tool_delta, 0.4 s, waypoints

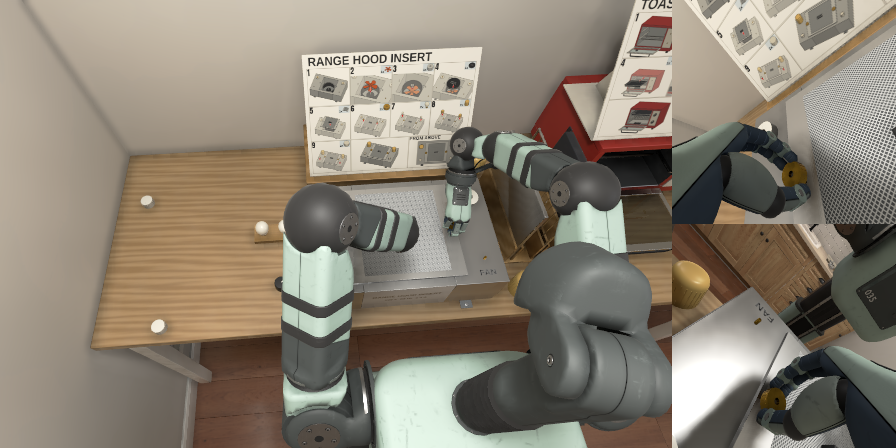R 289 831 463, -2 100 1, -5 0 -100, 21, tips 13 22 105, 20 55 105, 6 56 105, -8 34 55. L 49 829 441, 0 100 0, 54 0 -84, 24, tips 13 -23 104, 20 -57 105, 6 -61 105, -9 -34 56. Base. Camera 975, 1 87 49, 100 -1 0

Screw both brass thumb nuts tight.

R500500500501500537483t502518495i499494499m500495498r500500498 L500500500500500536495t499494500i499499500m500500500r500500499 B500500500
